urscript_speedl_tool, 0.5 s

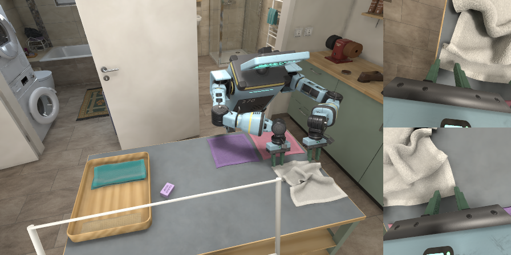R 418 874 823, 5 95 -30, -98 -1 -20, 34. L 619 875 854, 6 95 -30, -98 0 -19, 34. Base. Camera 910, -3 60 80, 100 4 0

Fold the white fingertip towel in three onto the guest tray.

speedl(in_tool([-0.009, 0.002, 0.029, 0.00, 0.00, 0.00]), a=5) # right
rq_move(176) # right
speedl(in_tool([-0.007, 0.000, 0.029, 0.00, 0.00, 0.00]), a=5) # left
rq_move(176) # left
set_base([0.000, 0.000, 0.000])
